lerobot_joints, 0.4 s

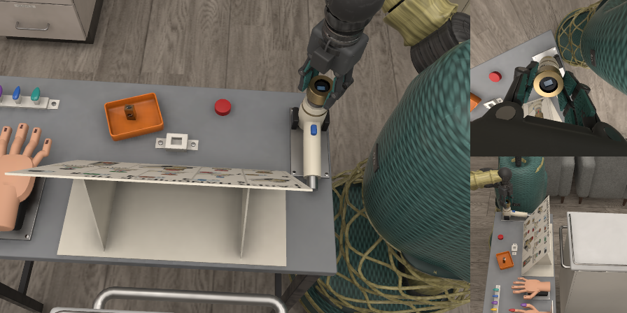R joints 116 37 110 136 130 97 -128, 355 -45 140, 0 0 -100, -81 58 0, 47. Torso joints 395. Camera 489 485 844, 2 -46 -89, -99 -11 4
{"j1.pos": 116.0, "j2.pos": 37.1, "j3.pos": 109.9, "j4.pos": 136.3, "j5.pos": 130.3, "j6.pos": 97.3, "j7.pos": -128.5, "grip.pos": 42, "t1.pos": 395.2}

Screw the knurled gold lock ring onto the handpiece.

{"j1.pos": 115.4, "j2.pos": 37.2, "j3.pos": 109.4, "j4.pos": 137.1, "j5.pos": 129.4, "j6.pos": 96.7, "j7.pos": -128.3, "grip.pos": 34, "t1.pos": 395.2}
